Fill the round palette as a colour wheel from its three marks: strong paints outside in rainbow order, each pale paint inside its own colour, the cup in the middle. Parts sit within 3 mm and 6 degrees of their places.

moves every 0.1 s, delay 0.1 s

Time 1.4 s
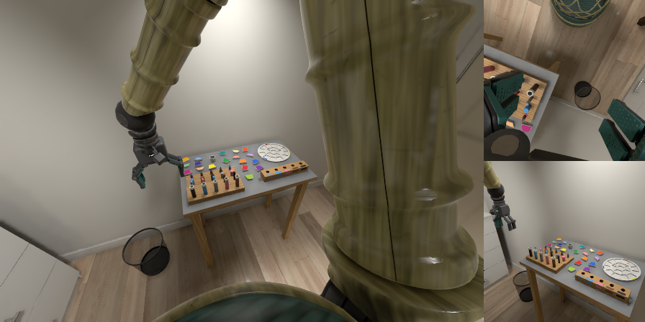C538 R431601348499600500411500455112e516467309

hold
B500500506
B500500521
R499500499 B500500538
R497500499 B500500549
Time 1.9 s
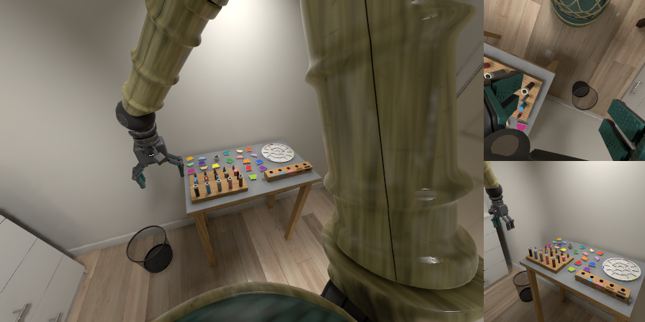C538 R431600348499600500411499455112e517467309

B500500549
B500500539
B500500521
R502500500
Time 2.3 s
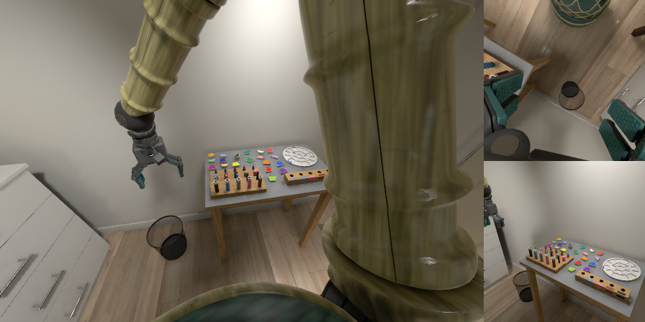C538 R431600347500600500411500455112e517467309

R502500501
hold
hold
R500500499
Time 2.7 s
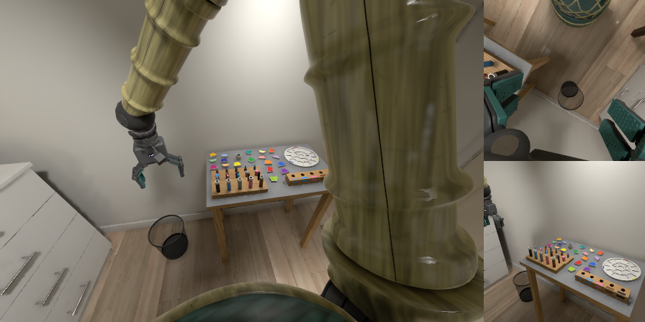C538 R431601348499600500410500455112e516467309

hold
hold
hold
R505497503500497500460
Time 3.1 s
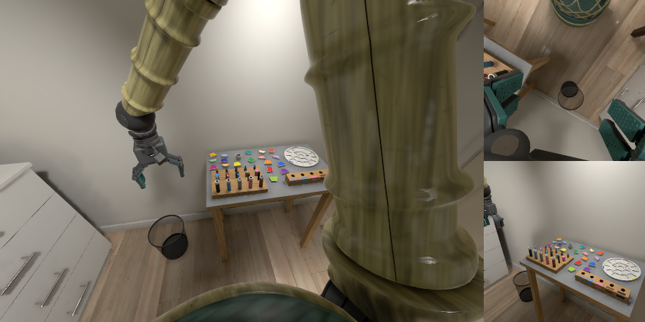C538 R431601348499600500410500455112e516467309

R512496508499493499460
R524499517498485499460
R534505527497478498460
R543511534496472497474
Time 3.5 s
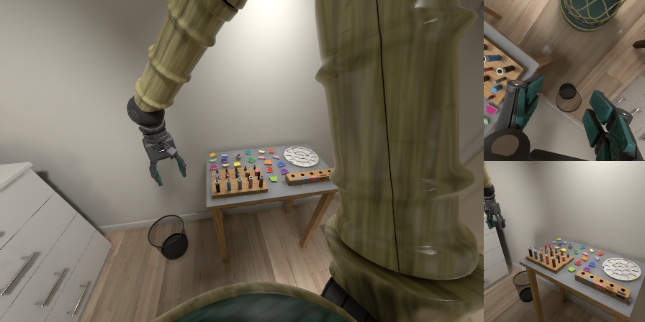C538 R438600353501600499419500441065e522467314

R548515537496469497500e545521545
R549517537497468496500e544523541
R549518538498468496500
R548519538498468495500
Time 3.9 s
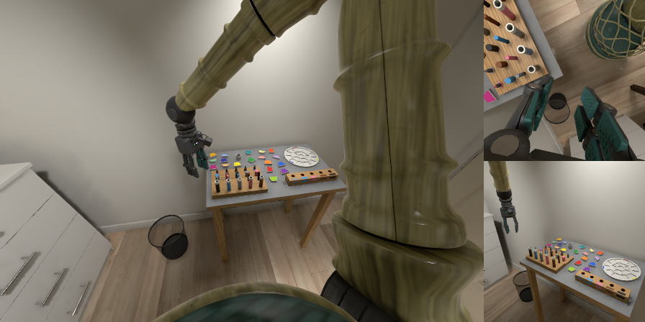C538 R459607369507600496454499411044e541476332

R548520538499468495500
R547520538500467495500e532522522
R548521538500467495500e531522520
R547521539501467495500e529520516
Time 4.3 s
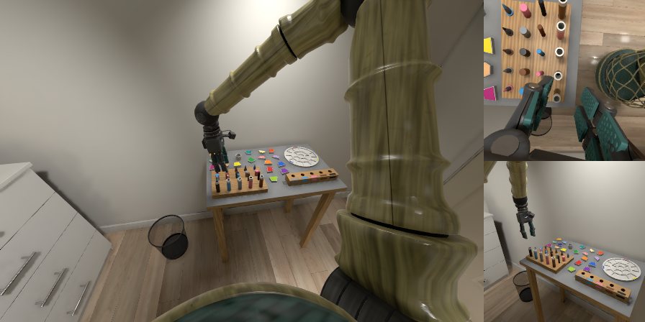C538 R480615386515599500501499400044e556486344

R547522539502467495500e529519514
R546523538502467495500e530519511
R546523537503467495500e530519509
R546524537504467496500e532519507
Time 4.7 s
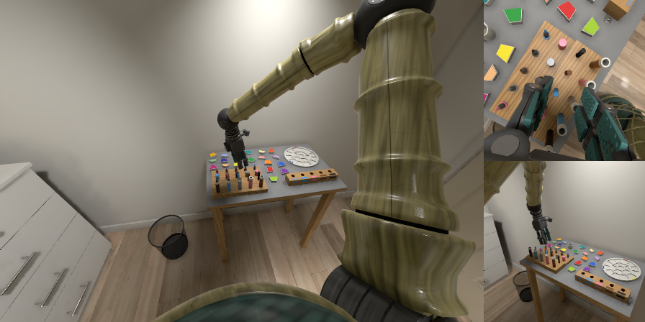C538 R500625404520597510548499412044e570495351

R546524537504467496500e535519505
R546526537504467497500e537521504
R544526536505467498500e539522502
R543527535505468498500e540524500
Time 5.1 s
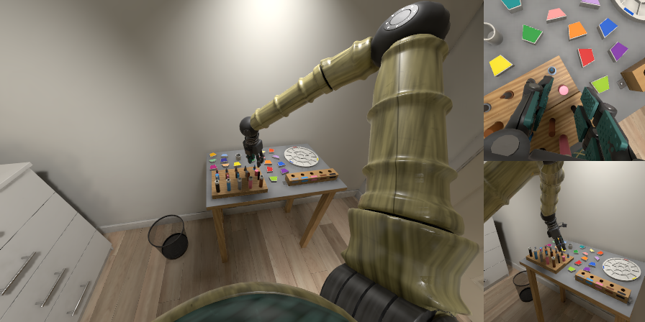C538 R520637420516596524584500446044e586505354

R542527533505470498500e539526499
R535525528505474499500e534525499
R527522521504480500500e527520499
R516516513503487500500e515515501
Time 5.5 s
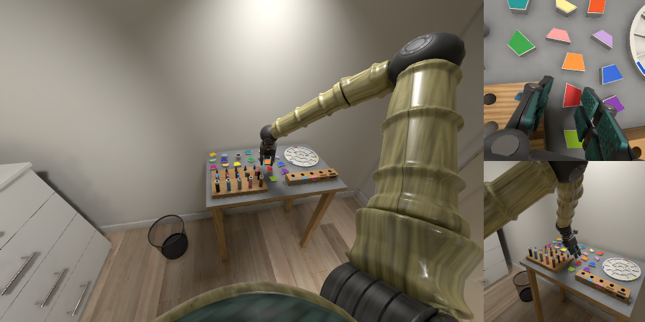C538 R536648433506594535599500485044e602516354

R508510507502493500500
R502505502
hold
hold
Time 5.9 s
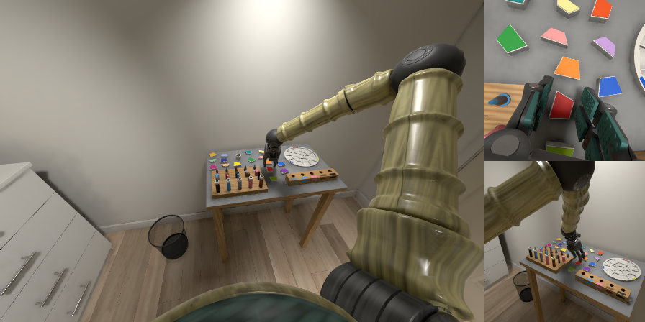C538 R540653436502593537600500494044e607520354

hold
R499499500
hold
R498498500
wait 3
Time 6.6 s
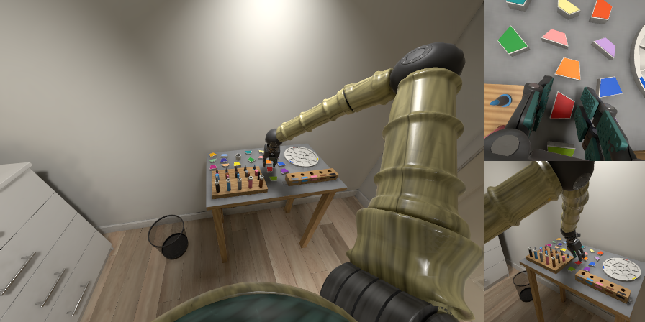C538 R540652436502593537600500494044e607520355

R502507498
R505514496
R504515497
R501511499
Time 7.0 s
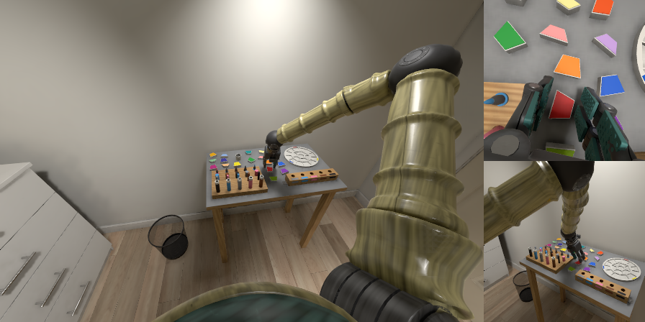C538 R541655436502593537600500494044e606521355

R499507499e500505503
R499503499500500500482
hold
hold
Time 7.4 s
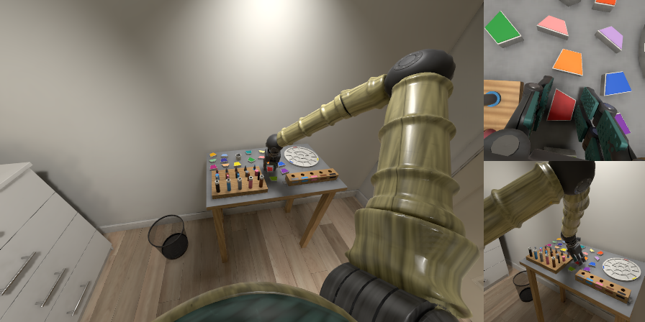C538 R541659435502593537600500493043e606523357

hold
R500498500
R500492500
R502484502500502500500
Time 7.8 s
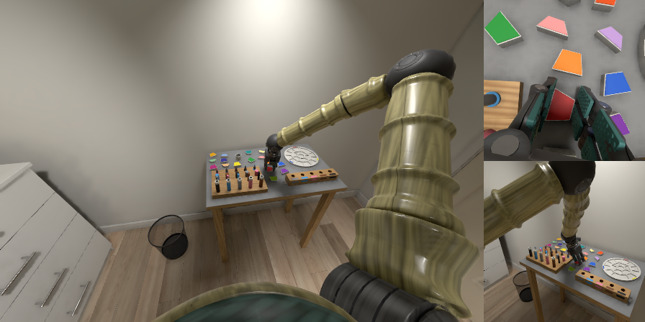C538 R541659435502593537600500493034e606523356

R513478512500510500500e506494493
R527476525501518501500e507497494
R538481537501526502500e503501499
R545487543501531502500e498505504
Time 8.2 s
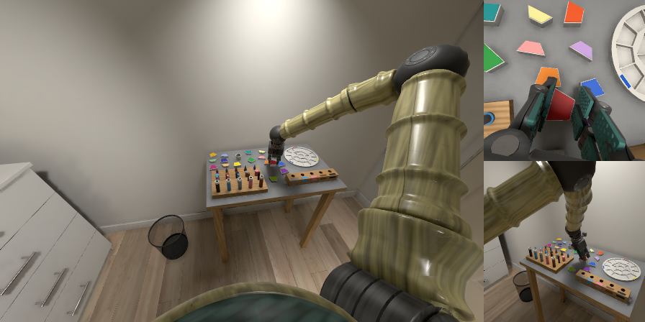C538 R549650443508593537597502475034e609521354

R547490545501532501500e493508509
R547492545502533501500e489511513
R547494545503533501500e485514516
R547497545503533501500e482518519
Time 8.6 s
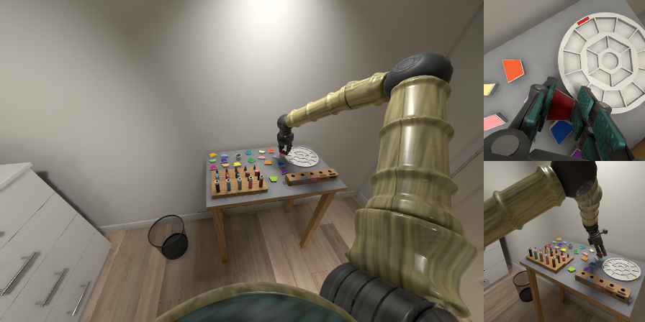C538 R570646463521593530573505432034e607525357

R546500545503533500500e479523522
R543503543503531500500e476528524
R536507537503527500500e476530522
R529509529503521499500e480530519
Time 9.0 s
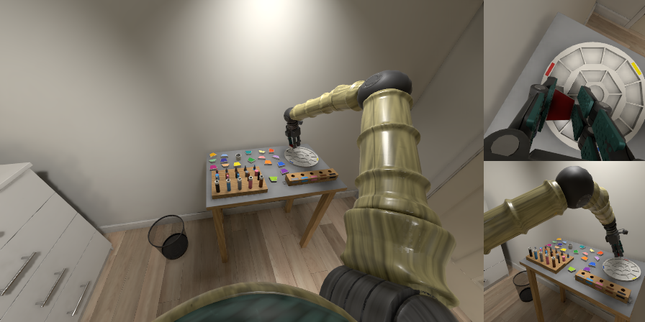C538 R590647482531593519534508406034e599535366

R517509518503513499500
R508509509502507499500
R503505503
R500501500
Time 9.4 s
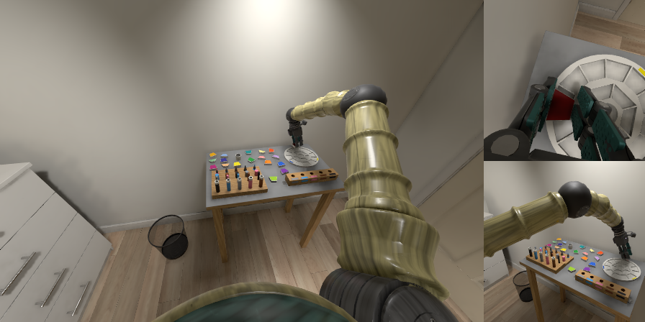C538 R597651489535592516516510402034e592545372

hold
hold
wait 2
R502501500
R504503500
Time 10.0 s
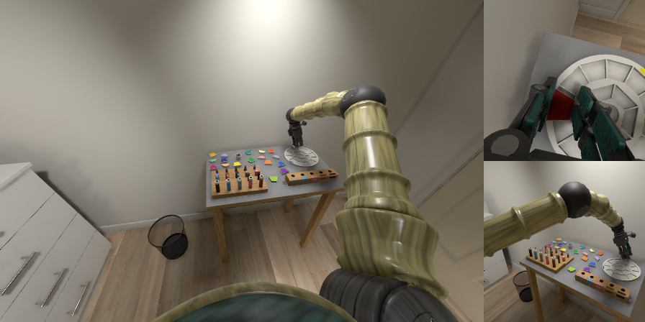C538 R597651489535592516517511402034e592545372

R503507499
R501509499
R500508499
R499505499
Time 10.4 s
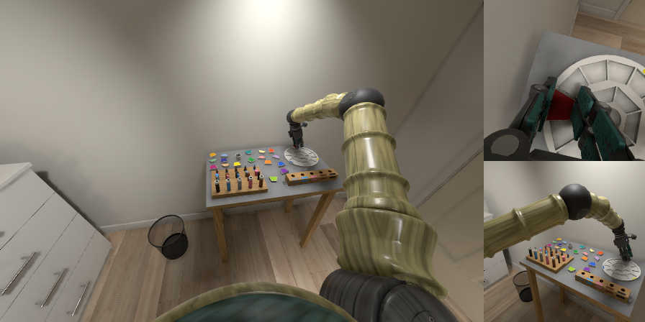C538 R598655489535592516517510402034e592547373

R499502497
R500500496499501500500
R500501499495501499500
R499503502492500499500
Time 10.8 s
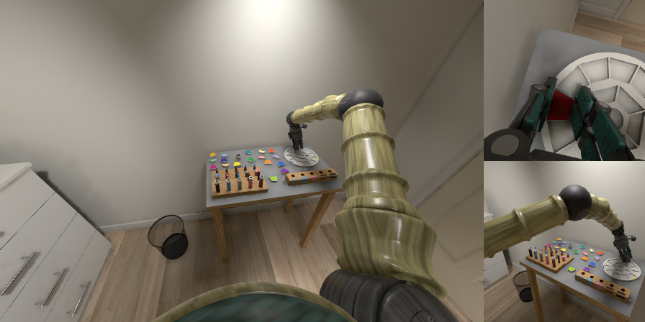C538 R598656488535592515516510402034e592548373

R498503503493499499500
R499501501496500499500
R499500500
hold
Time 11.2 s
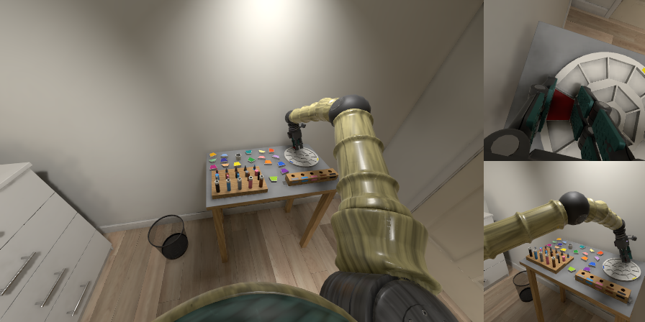C538 R598658489537593506516500401034e587554376

hold
R499500500500500500510
R499500500500500500506
hold
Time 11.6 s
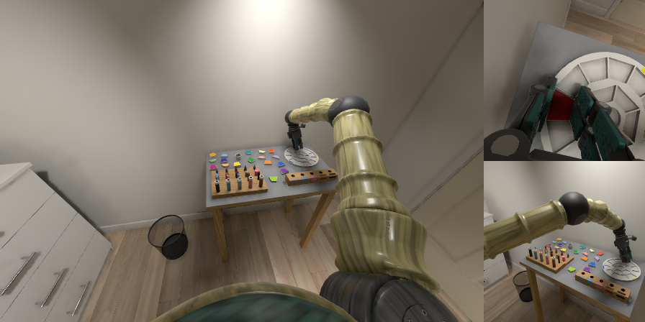C538 R598658489537593506516500401034e587554376

R500499499
R500495499
R500488499
R492481499500494500500
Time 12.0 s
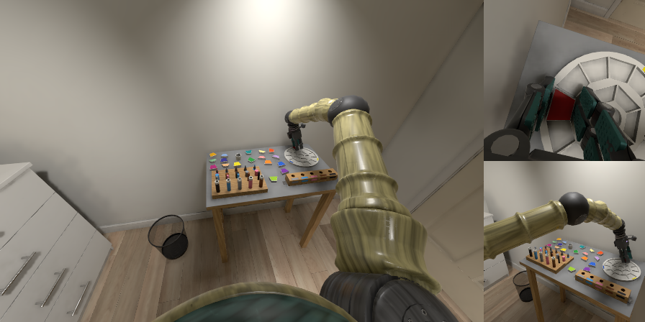C538 R598657489537593506516500401040e587554376

R480476498500484500500
R467476497500474500504e511472489
R456481497500466500500e512474488
R450489497500462500500e511479489
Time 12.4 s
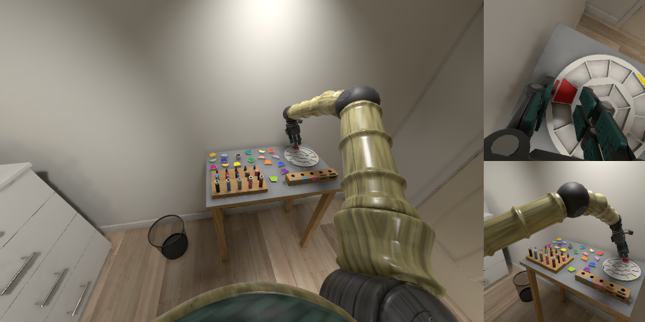C538 R590649488535593514538500407042e590544373

R448495497500460500500e511486491
R449499496500460500500e511493493
R450502496500461501500e510500496
R455506496499466501500e509506498
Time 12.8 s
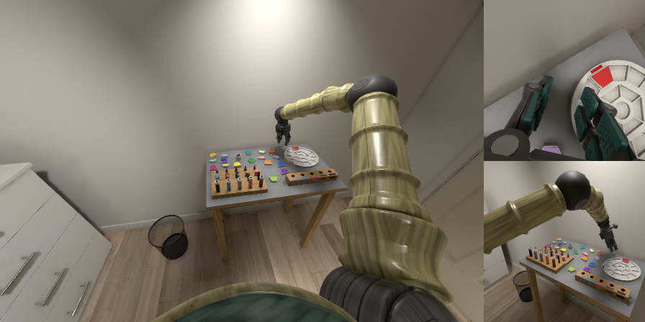C538 R568646487522592531583500444044e594538369

R463511497500472501500
R474513498500480501500
R486513498500489501500
R494508499500496501500
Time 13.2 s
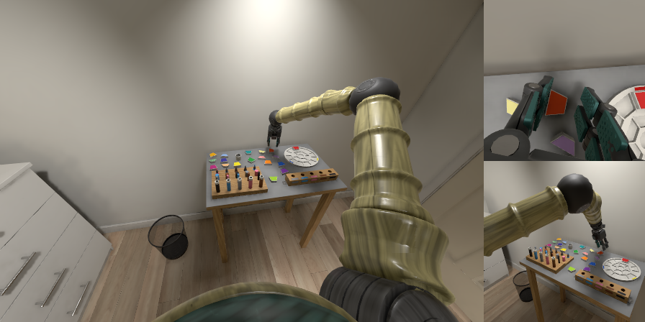C538 R552650486507593537599500483044e596540369

R499504499
hold
R500500500500500500500
hold
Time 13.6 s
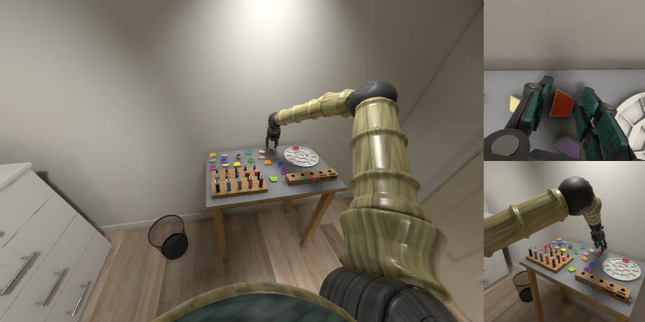C538 R551652486505593537599500487044e596542370

R501504499
R504512498500499500500
R505516499
R502515499
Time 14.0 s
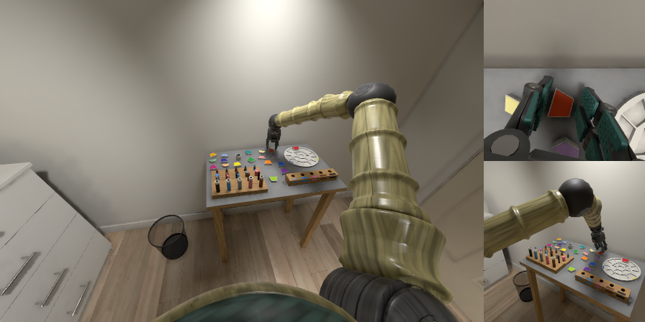C538 R552655485504593537599500488044e596543370

R500510499
R499504499
R499500500500500500482
hold
